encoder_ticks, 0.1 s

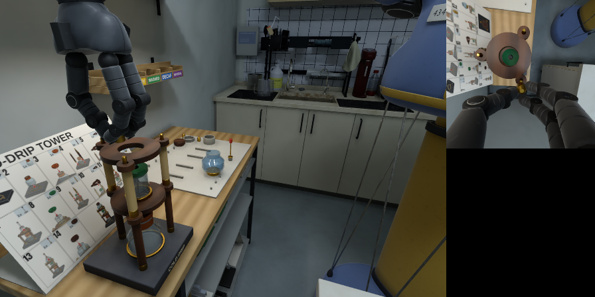R joints 107 -9 -127 47 -73 41 -3, 964 117 362, -5 -1 -100, -85 53 4, 6, tips 0 -16 176, 15 18 178, -15 7 176. Torso joints 845. Base. Camera 873 518 492, -21 -89 -40, -97 23 1
3263,1947,599,2577,1212,2514,2012,6,0,-16,176,15,18,178,-15,7,176,845,0,0,2048

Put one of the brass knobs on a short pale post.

3254,1952,606,2587,1222,2495,2022,0,0,-12,174,15,12,176,-15,7,176,845,0,0,2048
